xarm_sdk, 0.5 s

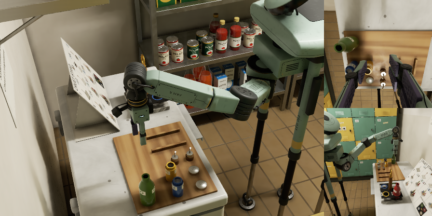R 779 164 224, 0 -1 -100, 0 -100 1, 45. Camera 982 1162 1181, -21 -74 -64, -95 31 -4
arm.set_servo_cartesian([778.6, 164.2, 223.7, 179.3, -0.1, -0.2])
arm.set_gripper_position(315)

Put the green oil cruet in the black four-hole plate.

arm.set_servo_cartesian([797.8, 272.5, 186.5, 179.8, -0.2, -0.1])
